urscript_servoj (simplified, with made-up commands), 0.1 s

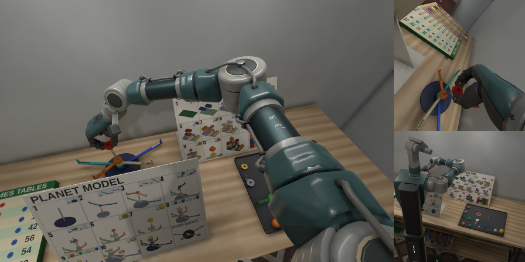R joints 85 19 -103 75 104 -40 -27, 596 90 176, 3 -1 -100, 26 97 0, 23, tips 14 27 124, 23 64 125, 6 66 125, -10 43 56, -22 42 51. Torso joints 746. Base. Head -24 50. Camera 125 -34 703, 59 -26 -77, -41 -91 0
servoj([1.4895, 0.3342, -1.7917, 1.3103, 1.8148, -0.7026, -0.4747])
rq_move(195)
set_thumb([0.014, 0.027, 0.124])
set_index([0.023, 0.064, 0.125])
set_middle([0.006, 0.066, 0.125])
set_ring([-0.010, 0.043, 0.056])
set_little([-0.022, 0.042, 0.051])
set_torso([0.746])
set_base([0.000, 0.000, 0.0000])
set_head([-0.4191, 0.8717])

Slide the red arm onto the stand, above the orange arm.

servoj([1.4639, 0.3302, -1.7932, 1.2962, 1.8031, -0.6875, -0.4864])
rq_move(235)
set_thumb([0.014, 0.041, 0.121])
set_index([0.022, 0.060, 0.124])
set_middle([0.006, 0.057, 0.121])
set_ring([-0.010, 0.044, 0.055])
set_little([-0.021, 0.041, 0.052])
